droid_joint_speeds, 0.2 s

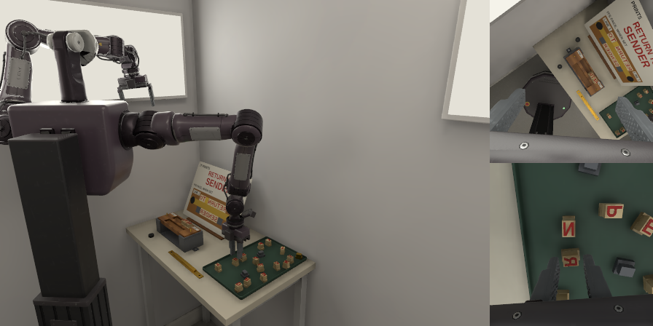R joints 43 97 -102 109 -32 -12 -45, 202 -473 55, 0 -1 -100, -65 -76 1, 28. L joints 165 0 -131 88 -37 69 -164, 451 -43 613, 13 -9 -99, 9 -99 10, 110. Torso joints 870. Base. Camera -885 -577 738, 96 6 -28, 6 -100 -1

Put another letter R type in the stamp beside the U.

[-0.05, -0.15, -0.03, -0.13, 0.08, -0.01, 0.01, 0.74, 0.00, 0.00, 0.00, 0.00, 0.00, 0.00, 0.00, 0.00, 0.000, 0.000, 0.000, 0.00]
